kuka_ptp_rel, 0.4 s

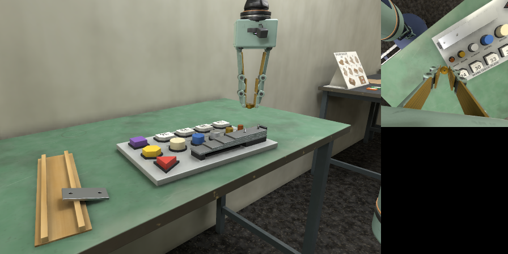R joints 69 23 132 3 26 -120, 223 -490 972, 1 2 -100, 75 -66 0, 27. Torso joints 107. Base. Camera 891 66 1153, -58 -76 -31, -79 61 0

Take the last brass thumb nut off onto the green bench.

PTP_REL {A1 5.57, A2 5.09, A3 -3.90, A4 0.00, A5 -1.47, A6 23.11}
GRIP(14.5)
